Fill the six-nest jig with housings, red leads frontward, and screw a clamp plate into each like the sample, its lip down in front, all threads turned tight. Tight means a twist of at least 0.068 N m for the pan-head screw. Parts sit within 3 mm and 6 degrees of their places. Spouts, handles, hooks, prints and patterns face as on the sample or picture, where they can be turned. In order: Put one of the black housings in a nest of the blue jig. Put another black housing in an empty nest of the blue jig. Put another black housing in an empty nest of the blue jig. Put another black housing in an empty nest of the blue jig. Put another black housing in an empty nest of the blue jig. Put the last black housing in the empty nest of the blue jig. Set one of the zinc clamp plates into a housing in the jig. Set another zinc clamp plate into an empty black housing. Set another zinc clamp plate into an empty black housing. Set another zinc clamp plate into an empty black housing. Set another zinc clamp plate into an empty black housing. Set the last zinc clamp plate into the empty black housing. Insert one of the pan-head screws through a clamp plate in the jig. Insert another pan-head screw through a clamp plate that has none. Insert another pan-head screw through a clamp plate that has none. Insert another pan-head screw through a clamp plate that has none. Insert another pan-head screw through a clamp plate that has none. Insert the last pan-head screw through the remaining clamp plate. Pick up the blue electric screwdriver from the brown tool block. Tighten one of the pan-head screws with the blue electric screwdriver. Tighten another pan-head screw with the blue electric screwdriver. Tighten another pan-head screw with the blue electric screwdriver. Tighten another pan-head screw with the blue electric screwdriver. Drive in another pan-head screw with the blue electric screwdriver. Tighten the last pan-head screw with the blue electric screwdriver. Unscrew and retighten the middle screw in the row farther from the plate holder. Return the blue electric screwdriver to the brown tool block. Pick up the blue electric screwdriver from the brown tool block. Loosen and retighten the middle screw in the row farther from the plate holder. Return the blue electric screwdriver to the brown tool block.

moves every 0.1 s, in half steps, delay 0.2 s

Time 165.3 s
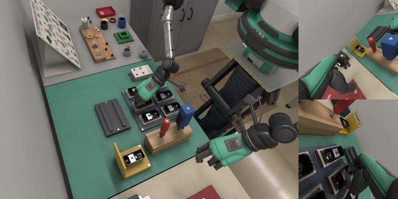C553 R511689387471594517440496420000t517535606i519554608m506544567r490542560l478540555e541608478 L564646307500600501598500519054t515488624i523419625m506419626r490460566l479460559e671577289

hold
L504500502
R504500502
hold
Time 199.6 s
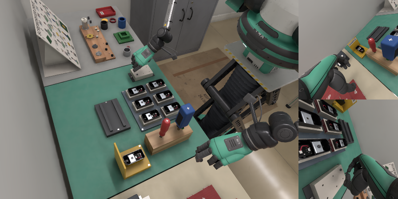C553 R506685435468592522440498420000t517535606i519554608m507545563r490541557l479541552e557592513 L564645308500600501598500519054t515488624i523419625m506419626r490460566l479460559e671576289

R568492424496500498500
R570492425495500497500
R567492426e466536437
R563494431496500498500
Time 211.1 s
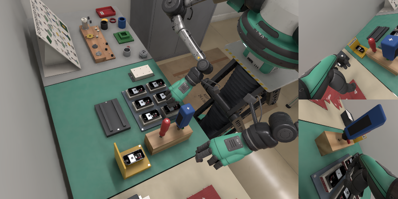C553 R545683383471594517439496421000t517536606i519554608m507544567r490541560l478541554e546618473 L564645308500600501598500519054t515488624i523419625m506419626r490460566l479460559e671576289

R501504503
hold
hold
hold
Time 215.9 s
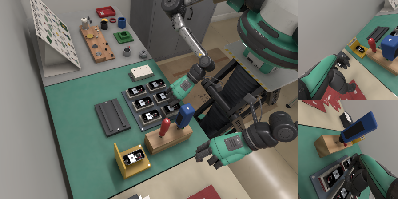C553 R545677382472595517439497421007t517531606i518563608m506544574r490540565l478539559e545617473 L564645308500600501598500519054t515488624i523419625m506419626r490460566l479460559e671576289

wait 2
Rt501497505i499505507m500500505r500499501
Rt500484515i497519516m499504523r499499516l501498506
Rt501472518i499533516m498526544r498512541l500502528
Rt498463511i502535507m498549544r495548553l496527547
Rt498472503i502522500m499558528r498560539l492561537
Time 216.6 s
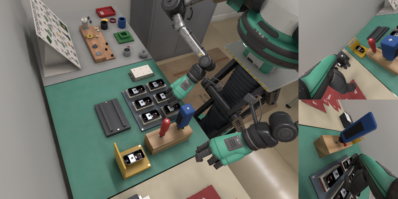C553 R546677382472595517439497421014t518527612i516569617m506543581r490539570l479539561e545617473 L564645308500600501598500519054t515488624i523419625m506419626r490460566l479460559e671576289

Rt497484499i504509499r499554515l493559517
Rt499493499i504504500m500520501r501525500l497536498
Rt499497499i503502500m500506499r501512498l500513495
Rr500505499l500507496
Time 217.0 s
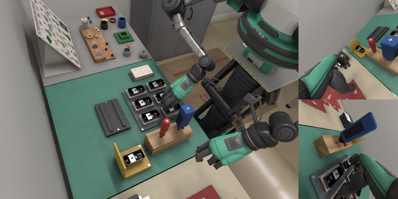C553 R546677382472595517439497421096t516491624i518604624m504600626r487595623l473589608e545617473 L564645308500600501598500519054t515488624i523419625m506419626r490460566l479460559e671576289

R502500501t500503501i500493501m500497499r500498500l500491504
R502490501t500509501i500488501m500491500r500490500l500494503
R504478502t500514501i500488500m500487500r500488500l500495503e489484495
R503456504t500513500i500489500m500487500r500489500l500497501
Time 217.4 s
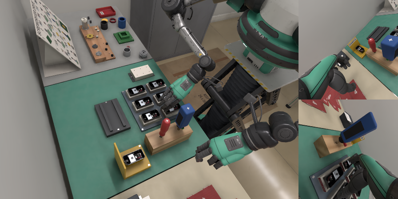C553 R545677382472595517439497421096t515488623i521604625m504605625r488606622l472601604e545617473 L564645308500600501598500519054t515488624i523419625m506419626r490460566l479460559e671576289

R503436504t500510500i500494500m500490500r500496500l500495502
R504416502i500496500r500495500l500498501 L504502502
R504404500t500505500i500497500m500499500r500496500l500497501e478462491
R505398498500496500500t500501500i500499500m500499500
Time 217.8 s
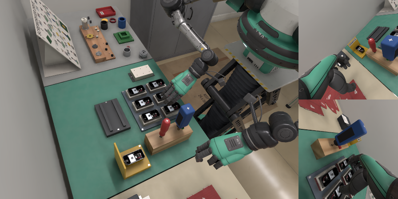C553 R545668382472595517439496421071t515504624i521589625m504590625r488592622l472592608e543613474 L564645308500600501598500519054t515488624i523419625m506419626r490460566l479460559e671576289

R505400494499490497500
R509410478496470494500
R513424460492450489500
R515452447487436485500
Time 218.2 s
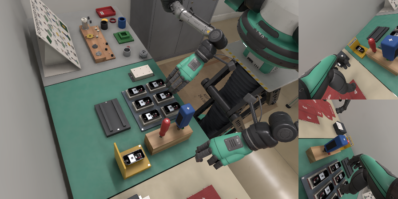C553 R546646382472595515442496419066t515507624i521587625m504588625r488588622l472589609e539605472 L563645308500600501598500519054t515488624i523419625m506419626r490460566l479460559e671576289

R514480440486428482500
R513494437490426480500
R513496437491426478500
R510496438494430477500
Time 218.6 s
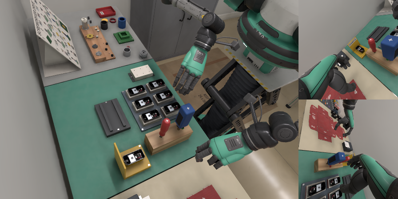C553 R549635370479598498481494402066t515507624i521587625m504588625r488588622l472589609e537599476 L564645308500600501598500519054t515488624i523419625m506419626r490460566l479460559e671576289

R508498442496438480500
R509504453497450483500
R510510467497462488500e498510441
R508516484499480493500
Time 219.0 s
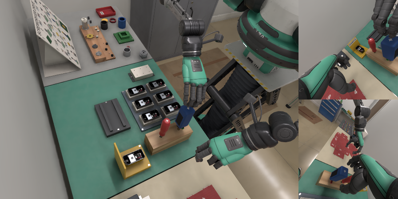C553 R551634357499599489531490405066t515507624i521587625m504588625r488588622l472589609e536598468 L563645308500600501598500519054t515488624i523419625m506419626r490460566l479460559e671576289

R504518495499492497500
R504514502500498500500
hold
R504504502
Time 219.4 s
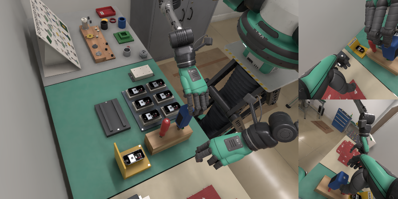C553 R553637352507599489547487413066t515507624i521587625m504588625r488588622l472589609e535600462 L563645308500600501598500519054t515488624i523419625m506419626r490460566l479460559e671576289

hold
hold
hold
R502510501500502500500
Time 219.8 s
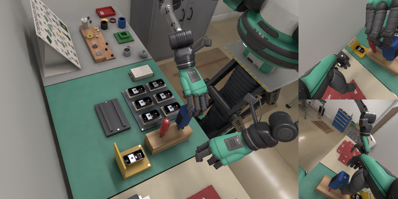C553 R553637352507599489547487413066t515507624i521587625m504588625r488588622l472589609e536600462 L563645308500600501598500519054t515488624i523419625m506419626r490460566l479460559e671576289

R500524500499504502500
R501542498499504502500
R501556498500504500500
R502564501
R502560501
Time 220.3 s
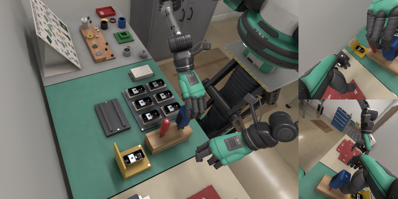C553 R552642351506599489545487412066t515507624i521587625m504588625r488588622l472589609e536602462 L564645308500600501598500519054t515488624i523419625m506419626r490460566l479460559e671576289

R502546501499500502500
R504532502
R503516504
hold
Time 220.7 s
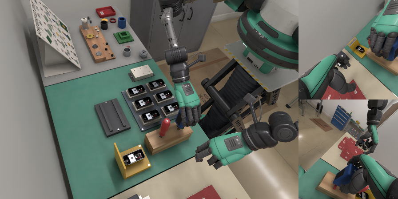C553 R552654351507599489544487411066t515507624i521587625m504588625r488588622l472589609e538607462 L563645308500600501598500519054t515488624i523419625m506419626r490460566l479460559e671576289

R504500502
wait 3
Rt500505500i500494500m500495500r500495500l500494500
hold
Rm500495500l500495500
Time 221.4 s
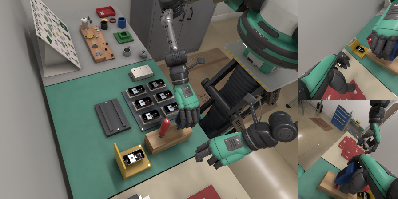C553 R552656351506599488544487411066t515507624i521587625m504588625r488588622l472589609e539608462 L563645308500600501598500519054t515488624i523419625m506419626r490460566l479460559e671576289

Rt500504500i500495500m500495500r500495500l500495500
Rt500504500i500495500m500495500r500495500l500494500
Rt500504500i500495500m500495500r500495500
Rt500504500i500495500m500495500r500495500l500495500
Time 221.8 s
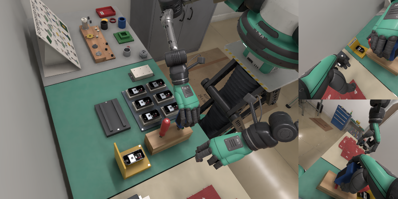C553 R552656351506599488544487411055t515512624i521581625m504582625r488583622l472582609e539608462 L563645308500600501598500519054t515488624i523419625m506419626r490460566l479460559e671576289

Rt500504500i500495500m500495500r500495500l500494500
Rt500504500i500495500m500495500r500495500l500494500
Rt500504500i500495500m500495500r500495500l500495500
Rt500499500i500498500m500495500r500494500l500495500
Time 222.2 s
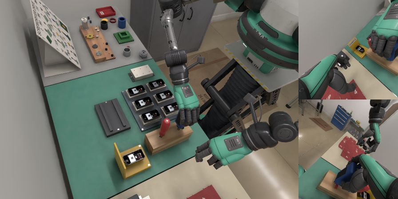C553 R552656351506599488544487411044t515516624i521574625m504576625r488576622l472575609e539608462 L563645308500600501598500519054t515488624i523419625m506419626r490460566l479460559e671576289

Ri500501500m500498500r500494500l500495500
Rt501517497i500493498m500497499l501499500
Rt503535491i500484496m500494498r500496499
Rt503537489i500483496m500493498r500495498
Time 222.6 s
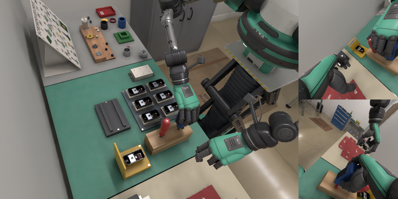C553 R552656351506599488544487411041t515516625i521572625m504571625r488570622l472568609e539608462 L563645308500600501598500519054t515488624i523419625m506419626r490460566l479460559e671576289

Rt502531491i499484496
R504496502t501531490i499481495m500490497l500498500
R504486502t501531490
R502462501t501534489i500479495
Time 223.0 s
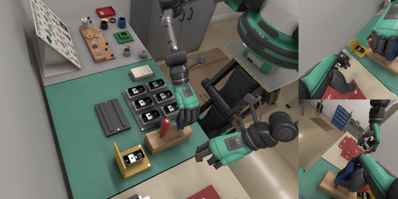C553 R552656351506599489544487411036t516520624i521572625m504572625r487569622l473569609e539608462 L563645308500600501598500519054t515488624i523419625m506419626r490460566l479460559e671576289

R502436501t502538486i500478493m501489496
R504424502t502542483i500476492m501488496r501494499e486468487
R505422503e486466487
R496438509500498500500i499476492
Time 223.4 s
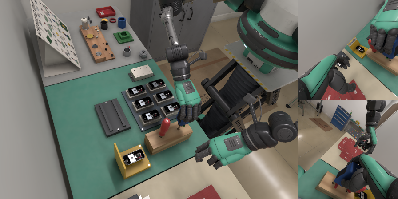C553 R552649351506599489544487411036t516520624i521571626m504571625r487569622l473567609e538605462 L563645308500600501598500519054t515488624i523419625m506419626r490460566l479460559e671576289

R478464518500496500500r501493498
R456490532500494500500
R436508544500492500500
R425516554500490500500
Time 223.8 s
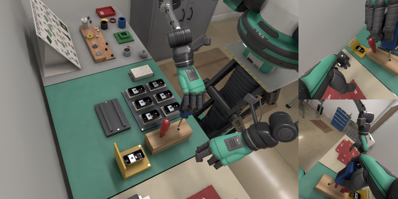C553 R550636353506599489546487412036t516520624i522571625m504571625r487569622l473567609e535600463 L564645308500600501598500519054t515488624i523419625m506419626r490460566l479460559e671576289

R417518560502490501500
R422518555503490499500
R436514544500492500500e498498490
R456514532500494500500
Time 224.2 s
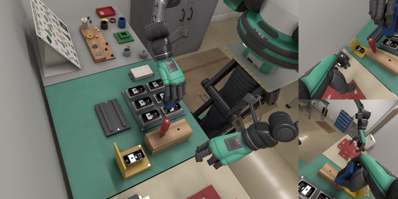C553 R534639363507599489551487415036t516520624i522571625m504571625r488569622l473567609e536601470 L563645308500600501598500519054t515488624i523419625m506419626r490460566l479460559e671576289

R475516519
R494516508502498501500
R501508503
R504502502
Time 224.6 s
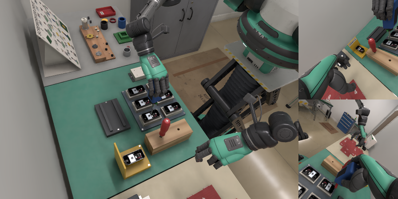C553 R523642370509599490555487418036t516520624i522571625m504571625r488569622l473567609e537601472 L563645308500600501598500519054t515488624i523419625m506419626r490460566l479460559e671576289

hold
hold
hold
hold
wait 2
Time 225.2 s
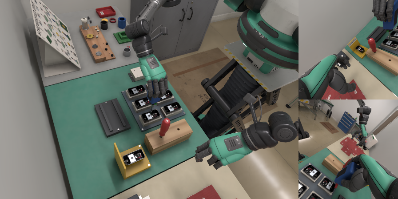C553 R522644370508599491556488418036t516520624i522571625m504571625r488569622l473567609e537601471 L563645308500600501598500519054t515488624i523419625m506419626r490460566l479460559e671576289

Rt501542483
hold
R504498502
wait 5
R501502503
R499508502
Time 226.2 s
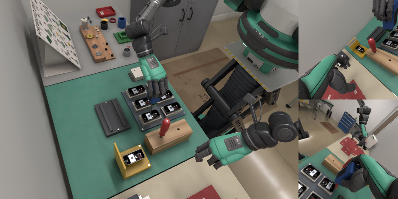C553 R522644370508599491556488418036t516520624i522571625m504571625r488569622l473567609e537601471 L563645308500600501598500519054t515488624i523419625m506419626r490460566l479460559e671576289

R499514502
R502516501
R502518501
R503522504
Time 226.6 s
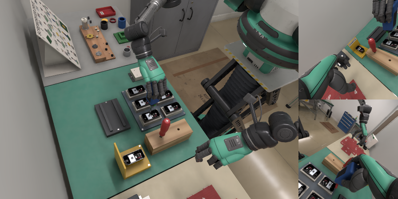C553 R522646370508599491556488418036t516520624i522571625m504571625r488569622l473567609e537602471 L563645308500600501598500519054t515488624i523419625m506419626r490460566l479460559e671576289

hold
R505518504502502501500
hold
hold
